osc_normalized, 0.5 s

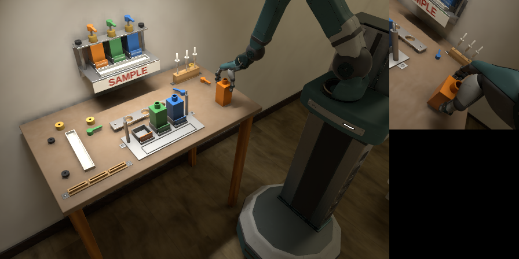R 164 -462 943, 12 1 -99, 1 -100 0, 72, tips 15 2 125, 21 89 125, 4 90 125. Base. Camera 994 360 1720, -46 -58 -67, -79 61 2

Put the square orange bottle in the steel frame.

[0.000, 0.002, -0.038, 0.000, 0.000, 0.000, -0.15, 0.000, 0.033, 0.000, 0.000, -0.044, 0.000, 0.000, -0.045, 0.000, 0.000, 0.000, 0.000]
